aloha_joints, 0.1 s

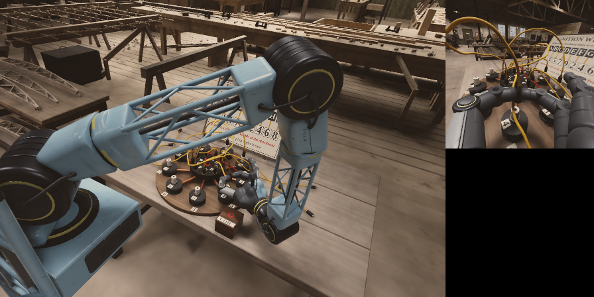R joints 54 63 6 113 71 82 -85, 564 -170 998, 53 84 -7, 84 -54 1, 5, tips 0 -17 156, 30 94 176, 0 11 159, -30 98 175. Torso joints 645. Base. Camera -121 -454 1621, 75 35 -56, 46 -88 6
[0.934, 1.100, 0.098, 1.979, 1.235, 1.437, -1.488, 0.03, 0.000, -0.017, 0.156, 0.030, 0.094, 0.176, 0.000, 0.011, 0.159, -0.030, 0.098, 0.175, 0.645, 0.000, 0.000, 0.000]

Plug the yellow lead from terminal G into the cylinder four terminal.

[0.934, 1.098, 0.097, 1.980, 1.235, 1.436, -1.487, 0.00, 0.000, -0.002, 0.147, 0.030, 0.095, 0.176, 0.000, -0.013, 0.143, -0.030, 0.098, 0.175, 0.645, 0.000, 0.000, 0.000]
